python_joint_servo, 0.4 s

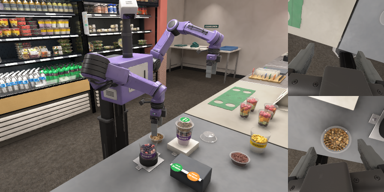R joints 128 44 46 134 -60 -72 80, 354 -151 77, -1 0 -100, 29 -96 0, 94. L joints 164 31 19 100 -8 -91 48, 480 280 292, 0 0 -100, 0 -100 0, 94. Torso joints 766. Base. Camera 797 -885 589, -54 76 -36, 82 58 -1
right.servo_j([2.228, 0.771, 0.804, 2.333, -1.044, -1.262, 1.389])
right.gripper.move(0.094)
left.servo_j([2.865, 0.535, 0.323, 1.742, -0.138, -1.580, 0.844])
left.gripper.move(0.094)
torso.move(0.766)
base.move(0.000, 0.000, 0.000)

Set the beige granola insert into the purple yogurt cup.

right.servo_j([2.181, 0.750, 0.782, 2.321, -1.115, -1.216, 1.399])
